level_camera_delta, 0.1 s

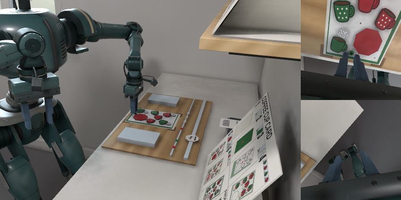R -281 368 695, -1 100 0, -78 -1 -63, 45. L -55 556 1186, 0 100 -1, -28 -1 -96, 15. Base. Camera 588, 1 39 92, 100 -3 0

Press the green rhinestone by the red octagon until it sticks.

R500500500 L505500498
